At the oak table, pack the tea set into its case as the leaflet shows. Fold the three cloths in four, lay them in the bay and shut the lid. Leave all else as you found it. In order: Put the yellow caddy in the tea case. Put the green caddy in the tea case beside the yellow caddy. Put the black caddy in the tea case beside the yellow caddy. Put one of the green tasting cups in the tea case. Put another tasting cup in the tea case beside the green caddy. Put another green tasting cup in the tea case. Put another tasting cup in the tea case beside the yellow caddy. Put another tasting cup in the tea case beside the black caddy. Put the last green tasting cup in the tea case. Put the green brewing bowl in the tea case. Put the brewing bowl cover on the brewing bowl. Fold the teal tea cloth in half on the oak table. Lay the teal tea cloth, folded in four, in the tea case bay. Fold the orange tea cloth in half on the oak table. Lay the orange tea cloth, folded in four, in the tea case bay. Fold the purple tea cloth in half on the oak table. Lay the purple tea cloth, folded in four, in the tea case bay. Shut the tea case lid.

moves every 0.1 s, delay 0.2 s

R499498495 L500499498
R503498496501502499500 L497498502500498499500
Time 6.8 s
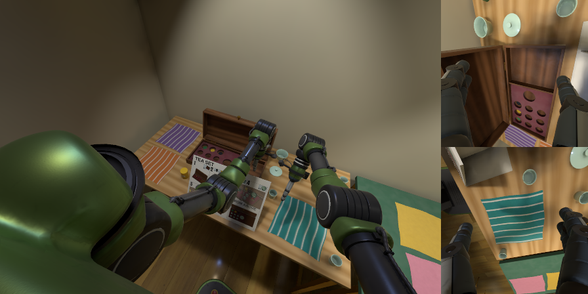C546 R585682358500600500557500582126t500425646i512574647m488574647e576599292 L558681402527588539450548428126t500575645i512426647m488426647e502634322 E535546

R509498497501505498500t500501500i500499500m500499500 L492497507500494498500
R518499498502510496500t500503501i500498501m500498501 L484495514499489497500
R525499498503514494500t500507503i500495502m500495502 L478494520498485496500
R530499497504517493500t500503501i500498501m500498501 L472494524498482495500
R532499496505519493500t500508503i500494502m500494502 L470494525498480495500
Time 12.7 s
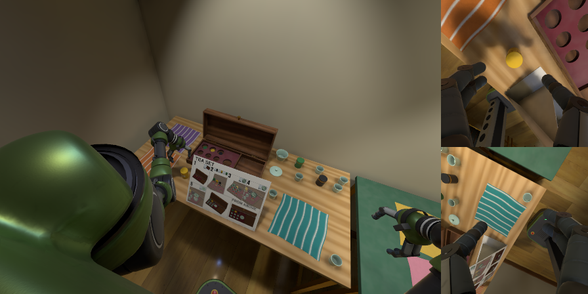C546 R638651297508598516507515401085t500449646i512550647m488550647e583653228 L444699416500600500595500532085t500551646i512450647m488450647e450638327 E535546

L501516496t500496500m500504500
L502527494t500493500i500505500m500506500
L503536493t500485499i500512500m500512500
L503541493t500497500i500502500m500502500
L503543494t500491499i500508499m500508499
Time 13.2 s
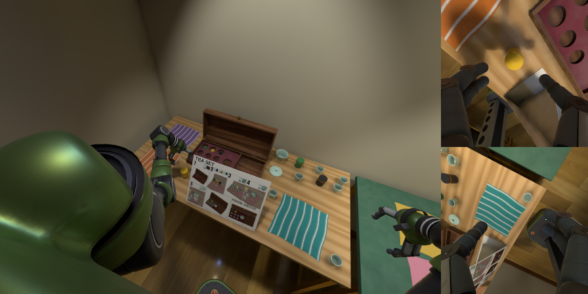C546 R638651297508598516507515401085t500449646i512550647m488550647e583653228 L444705415500600500595500532075t500546646i512454647m488454647e450639326 E535546

L502542496t500505500i500498500m500498500
L501541497t500503500i500499500m500499500
L500536498
L500528498
L500518498
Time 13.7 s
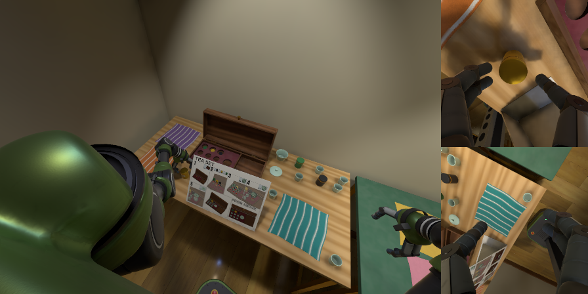C546 R638651297508598516507515401085t500449646i512550647m488550647e583653228 L445725414500600500595500532066t500542645i512459647m488459647e450636330 E535546

L500510497e494470525
L500503497e496479517
hold
hold
hold
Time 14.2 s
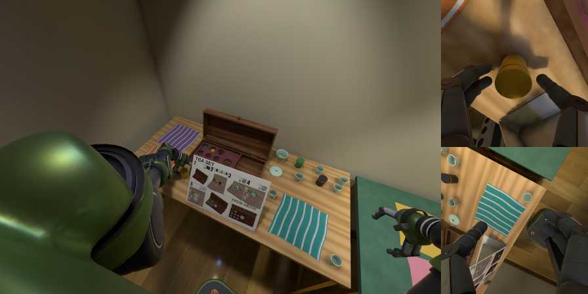C546 R638651297508598516507515401085t500449646i512550647m488550647e583653228 L445732413500600500595500532068t500543645i512458647m488458647e447624341 E535546

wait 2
Lt500499500i500501500m500501500
Lt500491500i500509500m500509500
Lt500488500i500512500m500512500
Lt500488500i500512500m500512500
Lt500488500i500512500m500512500
Lt500498500i500502500m500502500
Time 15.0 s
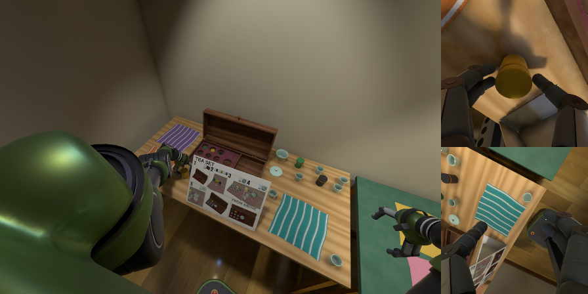C546 R638651297508598516507515401085t500449646i512550647m488550647e583653228 L445732413500600500595500532051t500534645i512466647m488466647e446623341 E535546

Lt500495499i500504499m500504499
Lt500491497i500507498m500506498
Lt500489497i500508498m500508498
Lt500489497i500509498m500508498
hold
Lm500509498
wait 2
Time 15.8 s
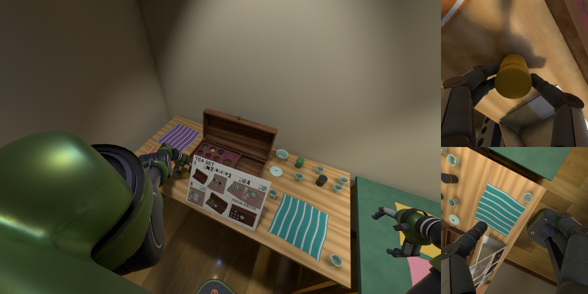C546 R638651297508598516507515401085t500449646i512550647m488550647e583653228 L445732413500600500595500532041t500529645i512471647m488471646e446623341 E535546

hold
L501497498e501503498
L501492499e505521483
L501485498e508533472
L501477496e509537467
L501463494
L501453491
L502448484
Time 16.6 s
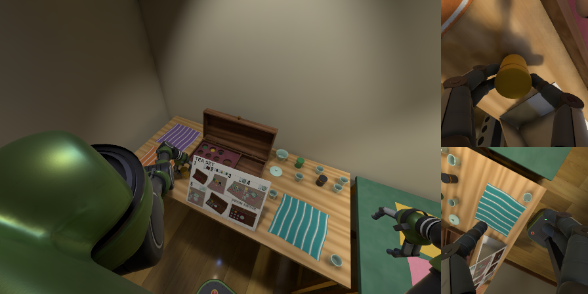C546 R638651297508598516507515401085t500449646i512550647m488550647e583653228 L446728413500600500595500532041t500529645i512471647m488471646e449633333 E535546

L504448478
L505450474
L505452475
L504458477
L503466482
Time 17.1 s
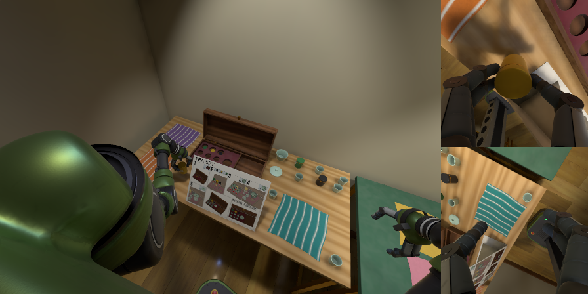C546 R638651297508598516507515401085t500449646i512550647m488550647e583653228 L447707407500600500595500532041t500529645i512471647m488471646e453645317 E535546

L502476487
L501484491
L501491495
hold
hold
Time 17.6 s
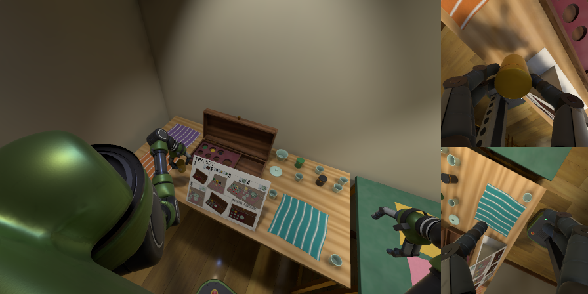C546 R638651297508598516507515401085t500449646i512550647m488550647e583653228 L448694399500600500595500532041t500529645i512471647m488471646e454649311 E535546

hold
hold
E488505
E462516
E429530
E404541
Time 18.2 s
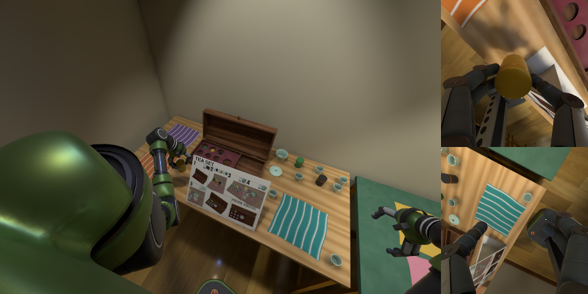C547 R637651299507598516508515401085t500449646i512550647m488550647e583653229 L447693399500600500594500533041t500529645i512471647m488471646e454649310 E535547

E396545
E409539
E439526
hold
hold
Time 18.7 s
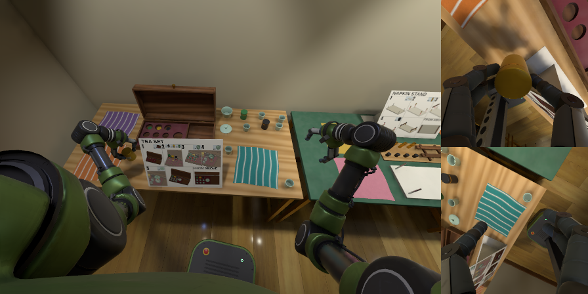C557 R595647351500598517550515414085t500449646i512550647m488550647e576649265 L380689360500600500571500570041t500529645i512471647m488471646e424645284 E509558

hold
hold
hold
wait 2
B502504500
B506510500
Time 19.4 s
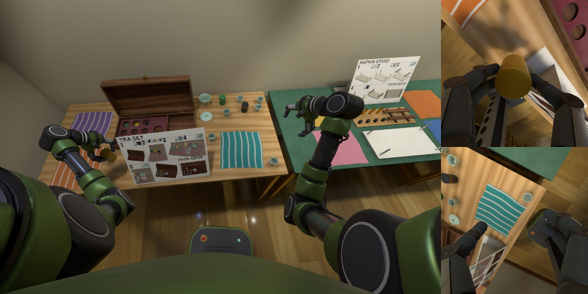C560 R581647361498598517559515420085t500449646i512550647m488550647e571648274 L366688347500600500563500578041t500529645i512471647m488471646e419645275 E503560

B511519500
B516527501
B520535501
B524541501
B527547501
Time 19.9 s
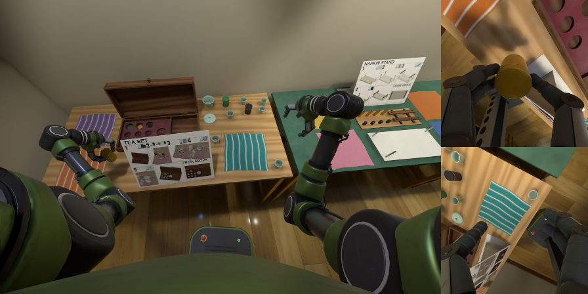C560 R580647362498598517559516420085t500449646i512550647m488550647e572648274 L366688347499600500563500578041t500529645i512471647m488471646e419645275 E503560

B530552501
B532556501
B534559501
B535560501
B535561501
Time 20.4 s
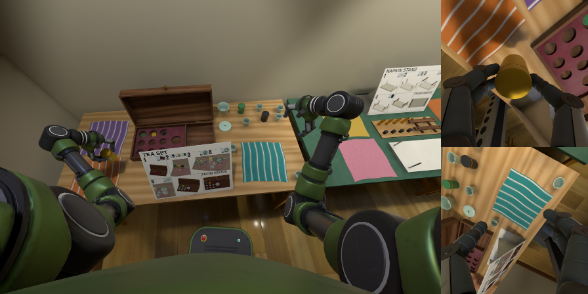C560 R581647362498598517559515420085t500449646i512550647m488550647e574648272 L366688347500600500563500578041t500529645i512471647m488471646e421645274 E503560

B535561501
B534559501
B533556501
B530552502
B527547501
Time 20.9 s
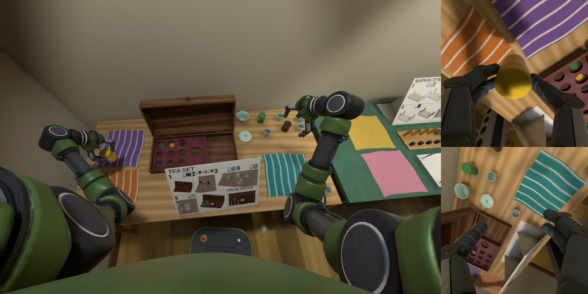C560 R581646361498598517559515420085t500449646i512550647m488550647e575648272 L367689346500600500563500578041t500529645i512471647m488471646e422645273 E503560

B524542501
B521535501
B516528501
L502498498 B511520500
B507512500
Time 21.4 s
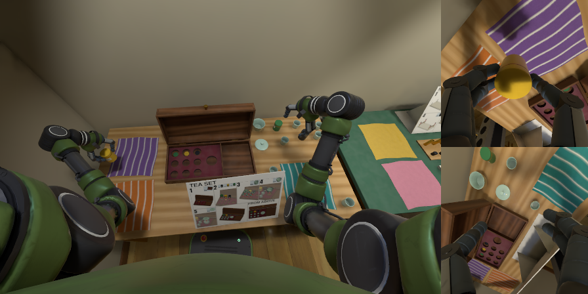C560 R582646361498598517559515420085t500449646i512550647m488550647e574648272 L367689346500600500563500578041t500529645i512471647m488471646e421645273 E503560

hold
hold
hold
hold
hold
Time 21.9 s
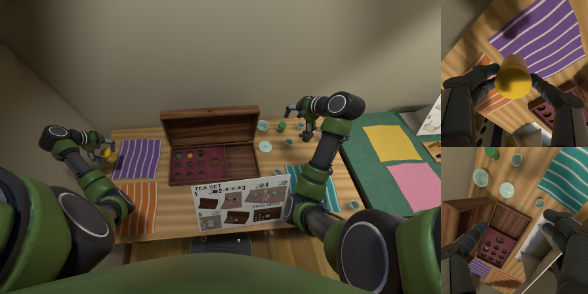C560 R582647361498598517559515420085t500449646i512550647m488550647e572648274 L367688346500600500563500578041t500529645i512471647m488471646e419645275 E503560

hold
hold
hold
hold
L511499499
